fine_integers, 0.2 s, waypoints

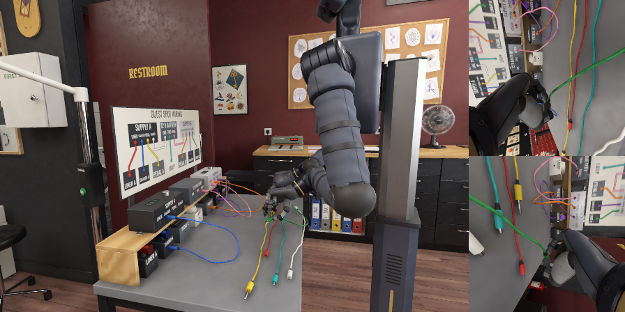R 379 -219 61, 53 -45 -72, 70 71 7, 2, tips 18 35 106, 19 57 108, 7 45 62, -10 43 56, -22 42 51. L 256 150 76, 16 70 -70, -98 21 -1, 1, tips 17 -35 107, 18 -57 108, 7 -45 62, -10 -43 56, -22 -42 51. Base. Camera -75 915 435, 52 -84 -16, -86 -52 -3
37881,-21867,6060,9346,21987,-2916,151,1759,3477,10596,1908,5739,10770,653,4516,6245,-1018,4327,5567,-2211,4210,5077,25646,15023,7553,-15327,18989,6380,110,1679,-3476,10664,1847,-5670,10803,663,-4503,6241,-1005,-4342,5573,-2197,-4200,5072,0,0,0

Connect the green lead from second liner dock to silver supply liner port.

40233,-21397,7057,7422,22542,-2202,0,1859,4477,9996,2008,4739,10170,656,4518,6237,-1064,4358,5522,-2173,4204,5073,28339,12330,9064,-13621,19909,6051,0,1792,-4289,10256,2006,-4875,10408,666,-4421,6307,-1018,-4370,5558,-2161,-4199,5069,1,0,-2
